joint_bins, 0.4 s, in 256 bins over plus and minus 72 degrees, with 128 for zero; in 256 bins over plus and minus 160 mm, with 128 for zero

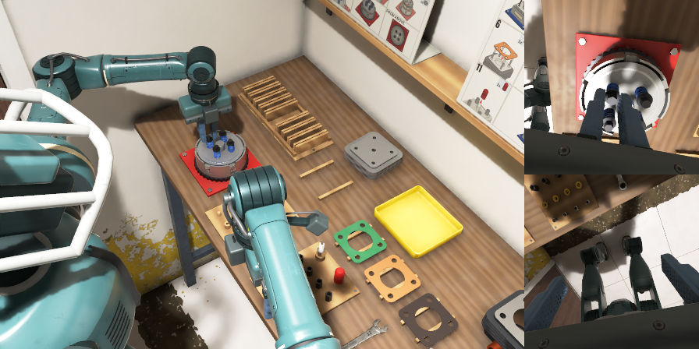R joints 112 25 -81 109 -65 100 -93, 349 -49 288, 0 0 -100, 0 -100 0, 110. L joints 45 82 -44 100 85 -92 -69, 392 473 97, -1 0 -100, 99 10 -1, 16. Torso joints 402. Base. Camera 214 -482 1047, 21 63 -75, 95 -32 0

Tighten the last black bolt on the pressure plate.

128 128 128 128 128 128 128 255 133 129 132 130 131 120 129 37 128 128 128 128
